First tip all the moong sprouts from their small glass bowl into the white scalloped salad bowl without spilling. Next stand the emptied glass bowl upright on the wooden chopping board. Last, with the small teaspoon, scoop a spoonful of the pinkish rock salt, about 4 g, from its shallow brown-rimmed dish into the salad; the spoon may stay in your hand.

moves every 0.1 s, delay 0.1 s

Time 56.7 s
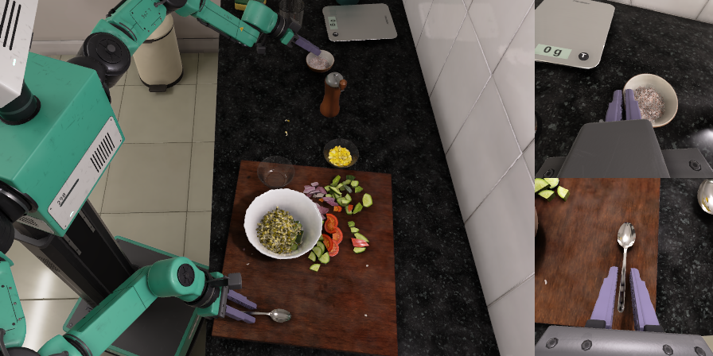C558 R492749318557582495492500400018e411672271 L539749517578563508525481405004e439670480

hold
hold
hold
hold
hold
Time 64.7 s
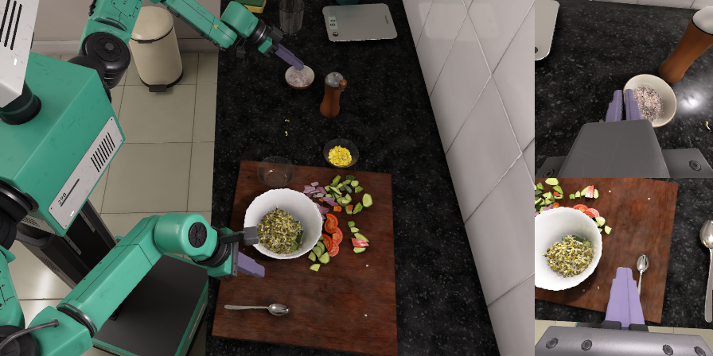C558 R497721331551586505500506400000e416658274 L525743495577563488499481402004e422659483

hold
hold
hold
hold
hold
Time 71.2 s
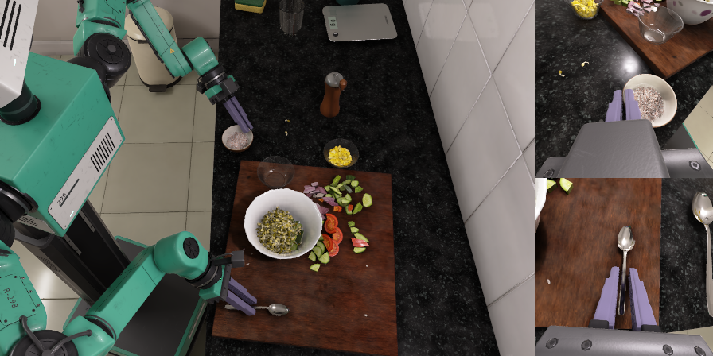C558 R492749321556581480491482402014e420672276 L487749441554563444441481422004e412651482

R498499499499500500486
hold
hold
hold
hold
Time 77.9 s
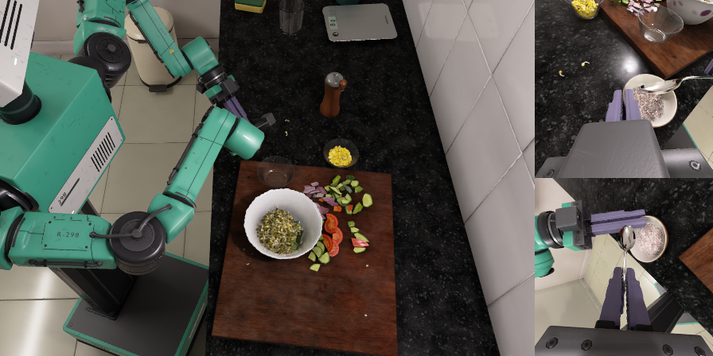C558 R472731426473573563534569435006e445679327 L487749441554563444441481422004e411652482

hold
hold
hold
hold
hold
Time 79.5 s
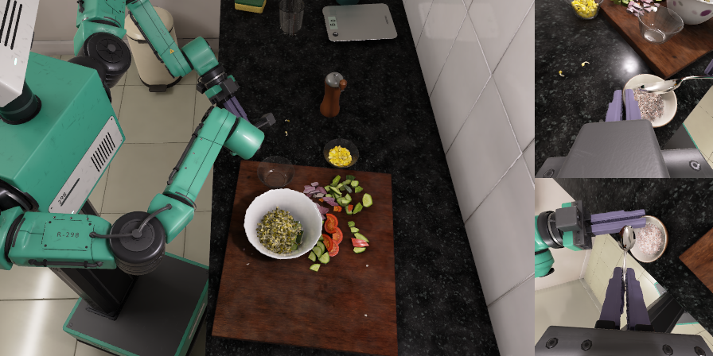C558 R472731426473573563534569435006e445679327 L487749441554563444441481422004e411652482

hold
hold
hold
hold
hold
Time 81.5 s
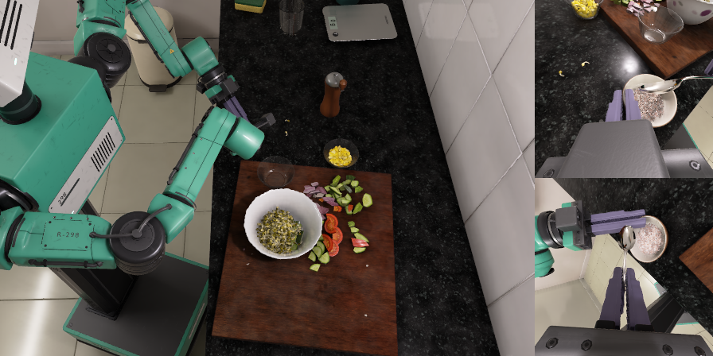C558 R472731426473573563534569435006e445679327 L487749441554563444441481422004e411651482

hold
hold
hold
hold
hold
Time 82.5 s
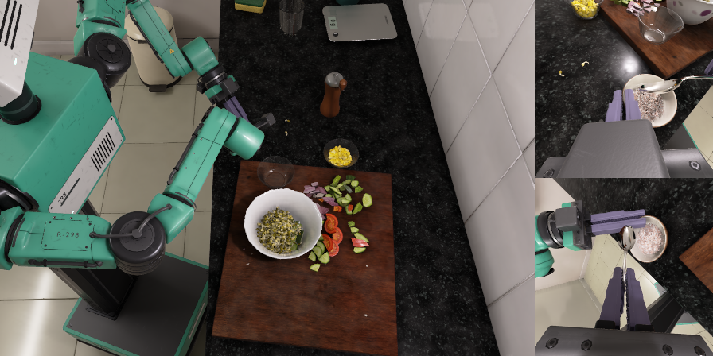C558 R472731426473573563534569435006e445679327 L487749441554563444441481422004e411651482

R494505499503503505500
R492509498505505509500
R491512498506506511500
R490512498506506510500
R491512499505505508500
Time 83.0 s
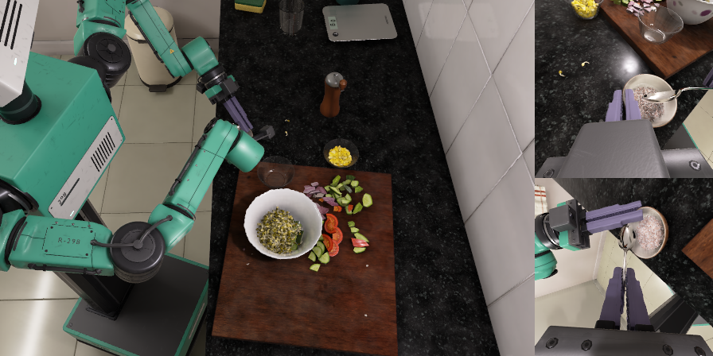C558 R469735426469565569521576438006e444685325 L487749441553563444441481422004e411651482

R493513501503503506500
R496513501
R498512501501500500500
R501511499500499497500
R505507496500498494500
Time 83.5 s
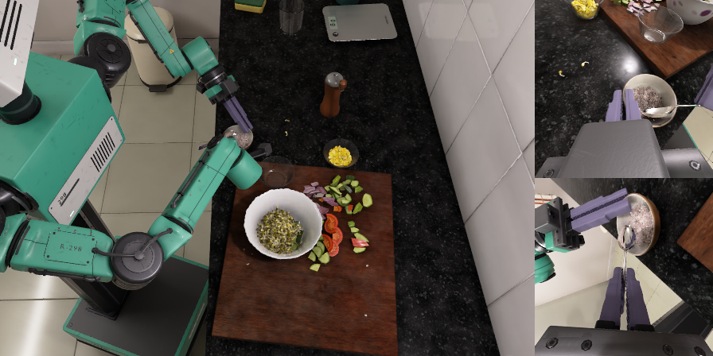C558 R466742427467559574511580441006e441691324 L487749441554563444441481422004e411651482

R509504494499497491500
R511503492498497489500
R511503492497496488500e503491499
R511502492496496488500e505489501
R510501493494495488500e504488502
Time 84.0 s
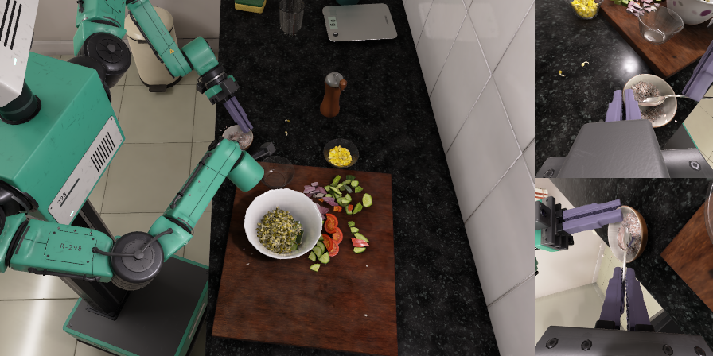C558 R471745424473565571527576441006e442690324 L487749441553563444441481422004e411651482

R506500494493495487500e505487501
R503499496492495485500
R501499497491495484500
R500499498491495484500
R500499498491495485500
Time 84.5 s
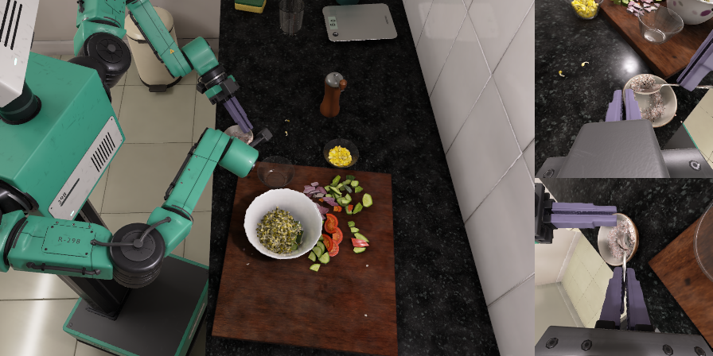C558 R475745421485579559550558436006e444683324 L487749441554563444441481422004e411652482

R499499498491495485500
R499500498490495485500
R499500499490495485500
R499500499490495485500
R499500499490496485500
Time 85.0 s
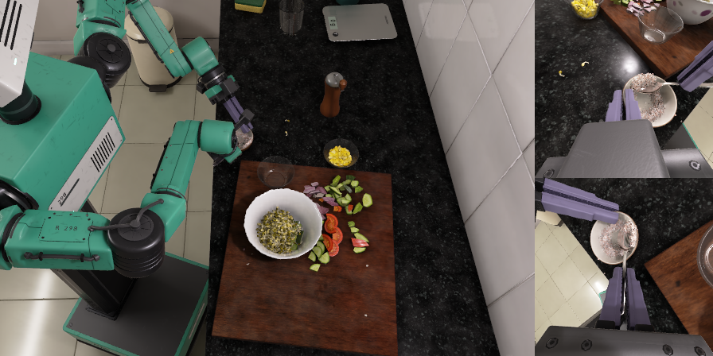C558 R475746421504590543569529434006e446675327 L487749441554563444441481422004e411652482

R499500499489496485500e501484518
R499500499488495486500
R498500499487495486500e498498519
R498499499488496486500e498511516
R498499500494497486500e498515505
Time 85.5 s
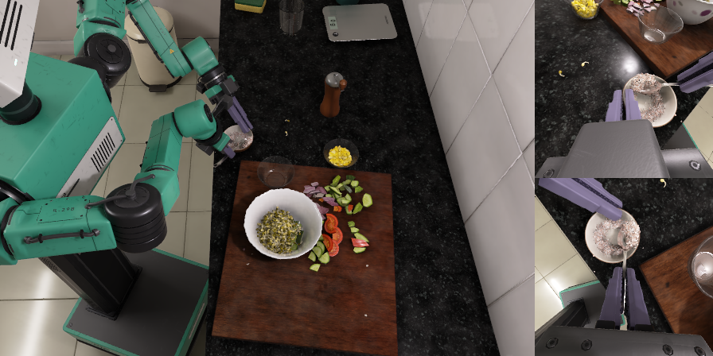C558 R476746420526593525578495438006e446669335 L487749441554563444441481422004e411652482

R497499501501498486500e499515496
R494498502509499490500e499519485
R492497503513500495500
R491495504515501501500
R492494504514501506500
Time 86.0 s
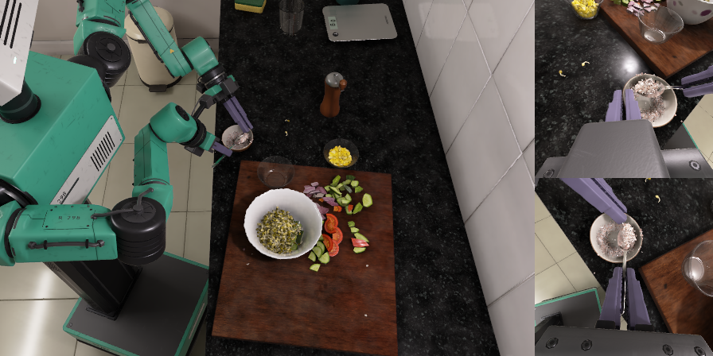C558 R474746421542586528577482439006e445677331 L487749441554563444441481422004e411651482

R494494503511500506500
R495495502508500504500
R496498501505500502500
R498499500502500501500
hold
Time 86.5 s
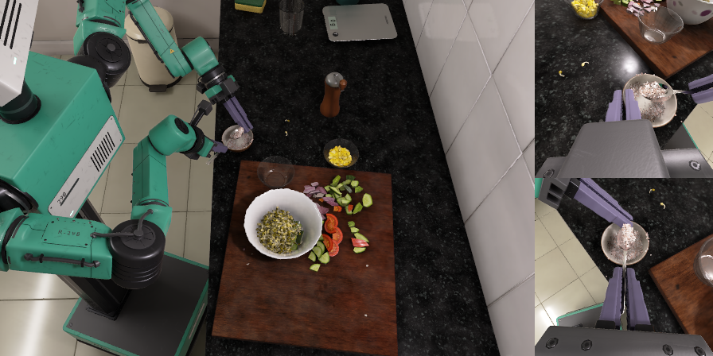C558 R471743423537582545577500437006e445681323 L487749441554563444441481422004e411651482

hold
hold
hold
R499491499
R499482497500501500500
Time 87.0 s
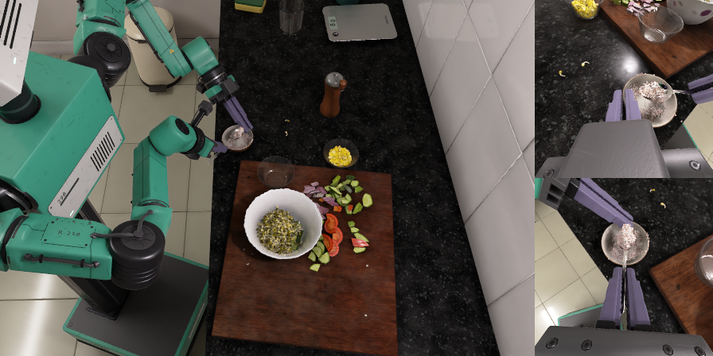C558 R471743423536582545577501437006e445681323 L487749441554563444441481422004e411651482

R502472491500505500500
R506466483500510500500
R510469475500514500500
R512475471500516500500 L499498499
R512482469501517500500 L499491501
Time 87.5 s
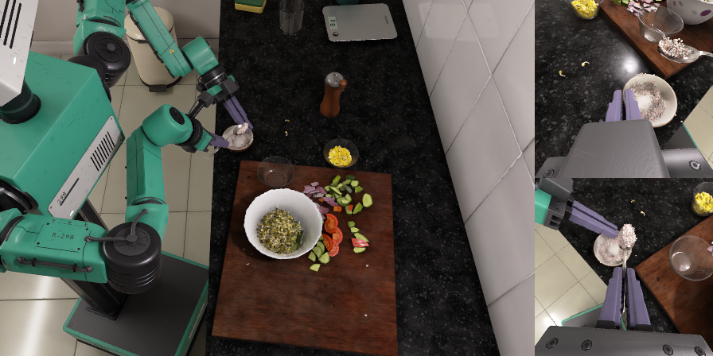C558 R474730417542582540568501427006e445674318 L487749441554563444441481422004e411652482

R512487468501518500500 L501484506500498500500
R512493467500518500500 L509485518500494500500
R511497468500518501500 L520489531500489500500
R512499469500518501500 L528494540500486499500
R512500469500518500500 L531497544500485499500
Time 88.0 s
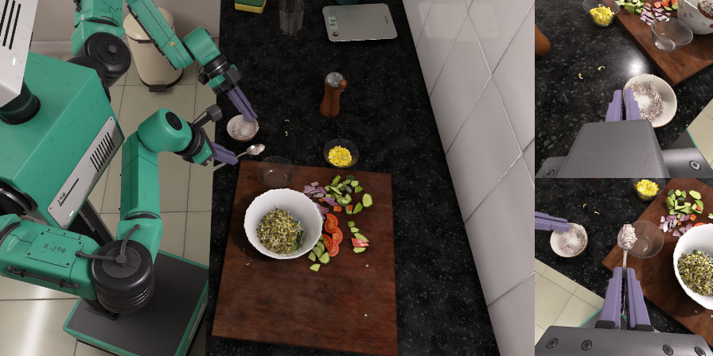C558 R481724400552582526542503409006e444672310 L492743448558563449447481417004e410648481

R512500468500518500500 L531498546500484500500
R511500467500518500500 L531498545500483500500
R510500467501518500500 L531499545501483500500
R510501467501518500500 L531499545501484500500
R510502469500517500500 L531498546500484500500
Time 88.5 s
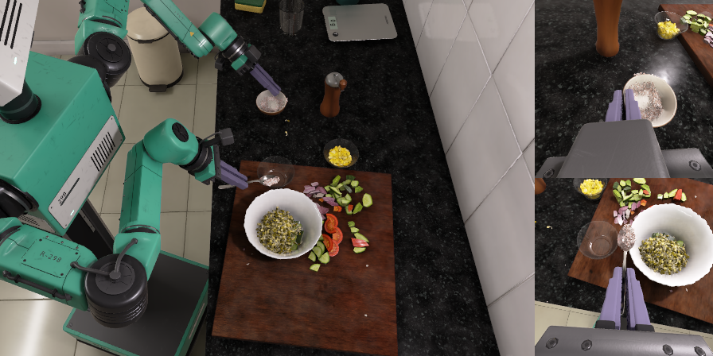C558 R488725383557582509510504401006e442673304 L509743472570563467473481406004e415652482

R509502472500515500500 L531498546500483499500
R506501478500512500500 L531499547501483499500
R503500485500508500500 L530499546501483500500
R501499492500504500500 L529498546500483500500
L529498545500484500500
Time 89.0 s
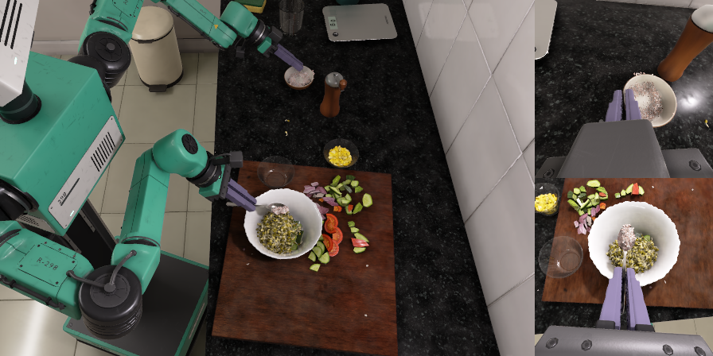C558 R492726370557582495485505401006e440674301 L526743497577563489501481402004e424659483

L525499540501486500500
L520501532501488500500
L512504520500492500500
L506508510500496499500
R498499499 L501511504
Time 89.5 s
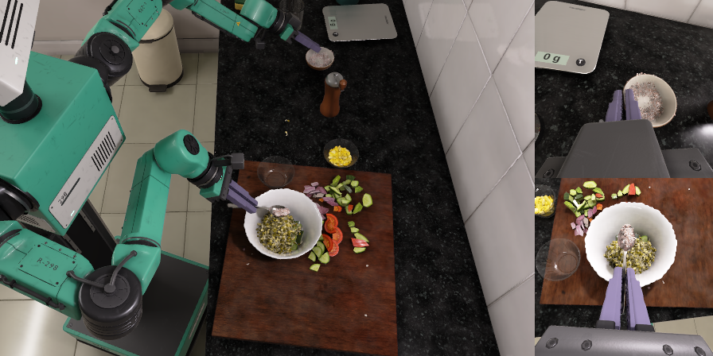C558 R493726370557582495484504401006e440674301 L538745515577564506523481405004e436667481

L499511500
L498506499
L498502499
hold
hold
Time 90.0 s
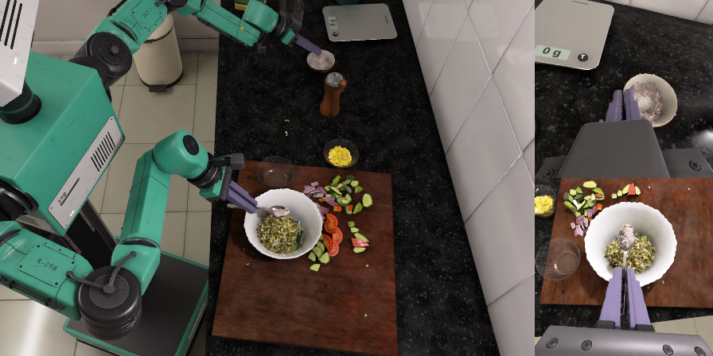C558 R493726370557582495484504401006e440674301 L539749517578563507524481405004e439670479

hold
hold
hold
hold
hold
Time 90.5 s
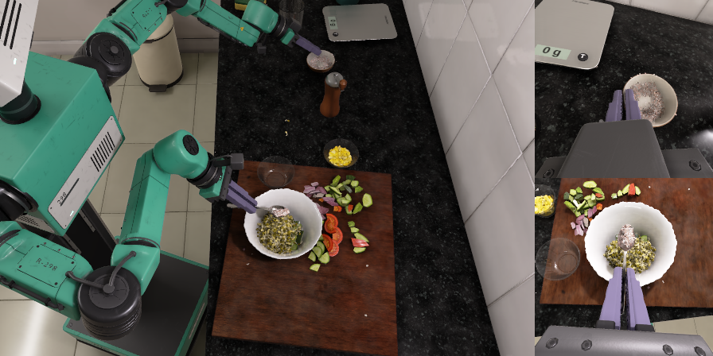C558 R492726370557582495484504401006e440674301 L539749517578563507524480405004e439670479

hold
hold
hold
hold
hold
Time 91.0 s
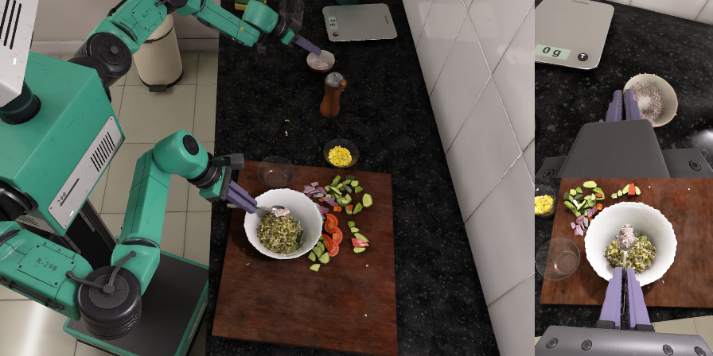C558 R492726370557582495484504401006e440674301 L539749517578563507524480405004e439670479

hold
R499499499502500501500 L499500499501500501516
R500498499505500503500
R500497499509500506500
R500497498512500509500
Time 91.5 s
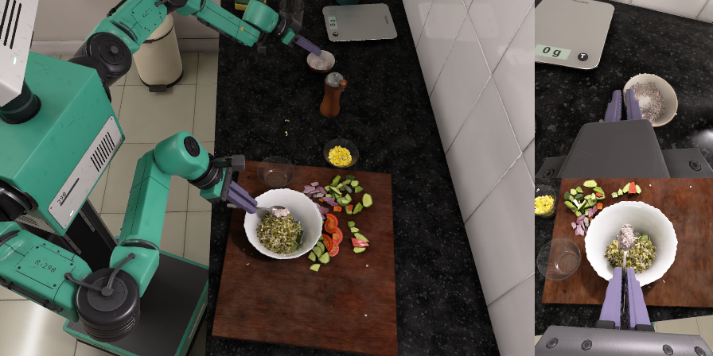C558 R493725370555583497484507402006e439674300 L539749517577563507525481405020e439670479

R500496498515500510500
R500495498515500511500
R500495498515500511500
R501495499515501511500 L498498499
R501496498515501510500 L498493499
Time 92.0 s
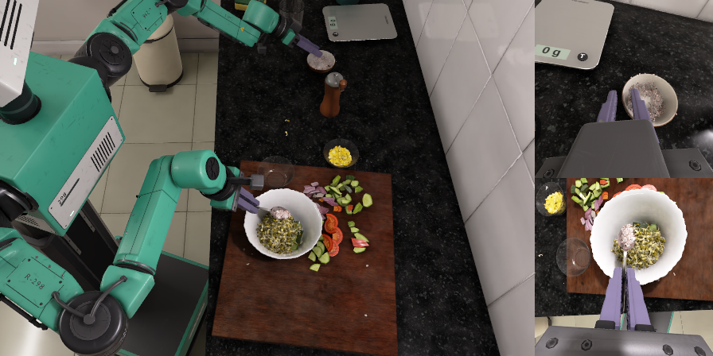C558 R493724369538590519480528406006e435676292 L539749517577563508525482405020e439670479

R501497497515500510500 L497486499
R501497496516500510500 L492477498
R501497496516500511500 L486471497
R500496495515500511500 L481470497
R500496496515500510500 L479473497
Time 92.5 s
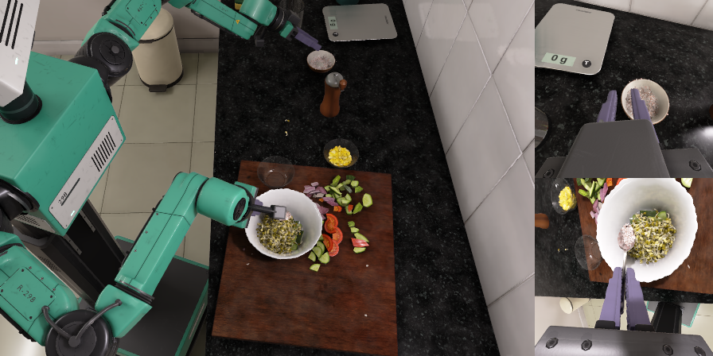C558 R495722368521587545472549418006e430680288 L537741517577563508525482405020e434664481

R502497496515500510500 L482479497
R502498495515500511500 L487486498
R503498495515500511500 L494493498
R503498495515500510500
R502498495515500510500
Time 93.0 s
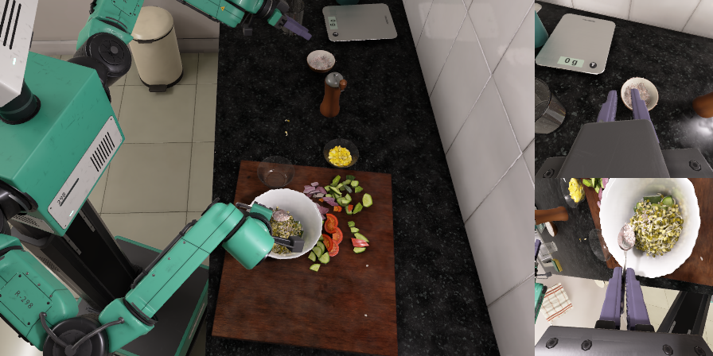C558 R496721366504574567460563433006e429684288 L529731516577563508525482405020e425656482

R501498494515500511500 L498499500
R501497495514500510500
R501495496513500509500
R501487497 L498499499
R499479498
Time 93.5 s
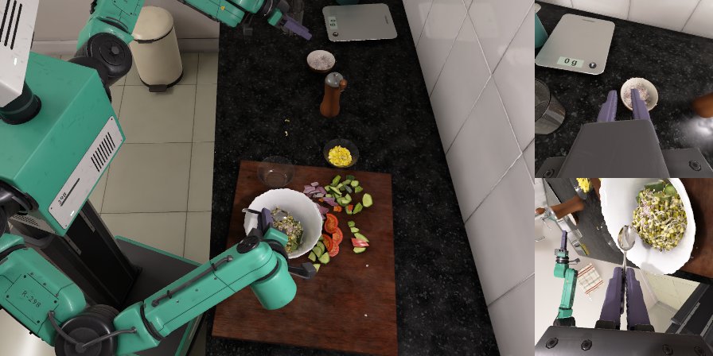C558 R498720363492553585448570451006e431688292 L529731516577563508525481405020e425655482

R498477500497500498500
R497480501496500497500
R497488500
hold
hold
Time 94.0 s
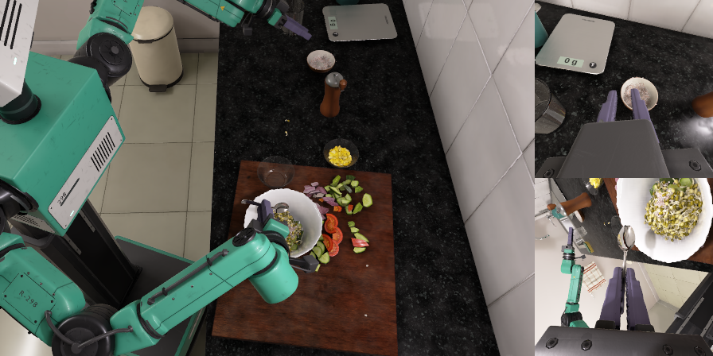C558 R498711363493555583449570450006e431685291 L529731516577563508525481405020e425655482

hold
R499499500
hold
hold
hold
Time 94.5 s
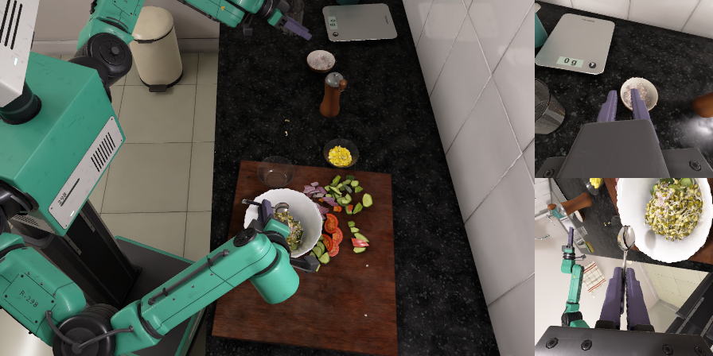C558 R498711363493555583449570450006e431685291 L529731516577563508525481405020e425655482

hold
hold
hold
hold
hold
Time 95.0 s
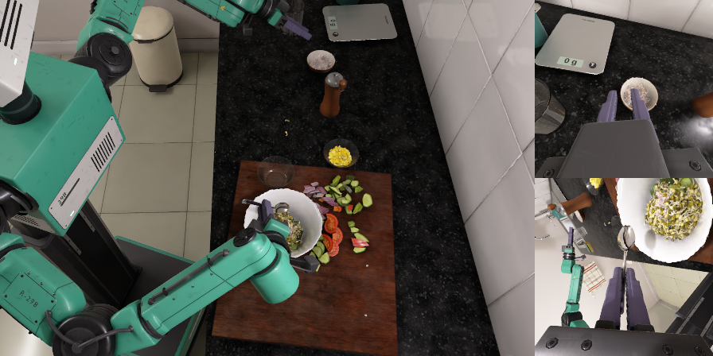C558 R498711363493555583449570450006e431685291 L529731516577563508525481405020e425655482

hold
hold
hold
hold
hold
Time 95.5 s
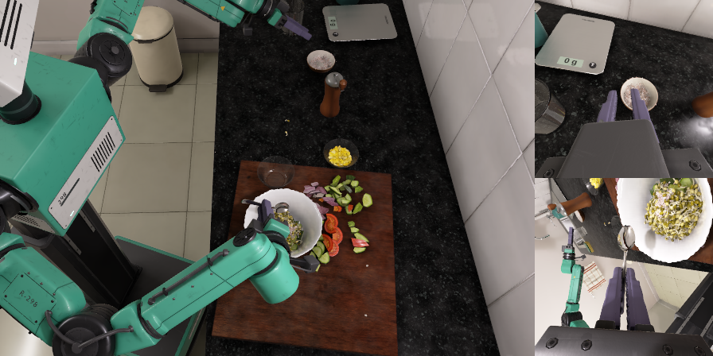C558 R498711363493555583449570450006e431685291 L529731516577563508525481405020e425655482

hold
hold
hold
hold
hold
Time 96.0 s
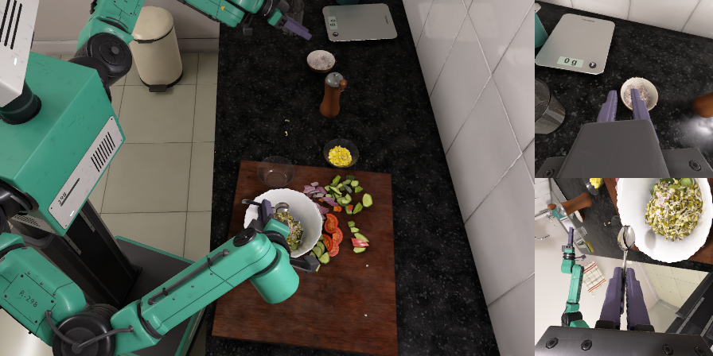C558 R498711363493555583449570450006e431685291 L529731516577563508525481405020e425655482

hold
